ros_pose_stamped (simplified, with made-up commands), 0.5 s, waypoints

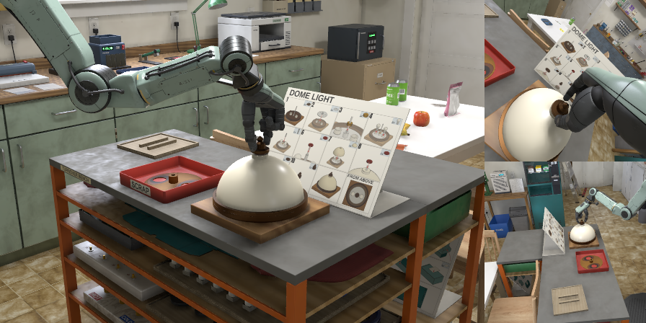R 653 -157 198, 0 -1 -100, 82 57 0, 25, tips 19 26 149, 20 87 150, 8 53 90, -13 48 80. Base. Camera 147 -1456 606, 32 90 -31, 94 -33 -1
pose: {position: {x: 0.6531, y: -0.1565, z: 0.1977}, orientation: {x: 0.462, y: 0.887, z: -0.003, w: 0.002}}
gripper: {position: 0.0246}
thumb: {thumb_x: 0.0194, thumb_y: 0.0260, thumb_z: 0.1486}
index: {index_x: 0.0198, index_y: 0.0867, index_z: 0.1500}
middle: {middle_x: 0.0083, middle_y: 0.0528, middle_z: 0.0896}
ring: {ring_x: -0.0132, ring_y: 0.0484, ring_z: 0.0796}
base: {forward: 0.0000, left: 0.0000, turn_left: 0.000}

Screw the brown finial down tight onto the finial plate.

pose: {position: {x: 0.6533, y: -0.1558, z: 0.1984}, orientation: {x: 0.088, y: 0.996, z: -0.001, w: 0.002}}
gripper: {position: 0.0183}
thumb: {thumb_x: 0.0195, thumb_y: 0.0326, thumb_z: 0.1474}
index: {index_x: 0.0198, index_y: 0.0801, index_z: 0.1489}
middle: {middle_x: 0.0083, middle_y: 0.0528, middle_z: 0.0885}
ring: {ring_x: -0.0132, ring_y: 0.0485, ring_z: 0.0785}
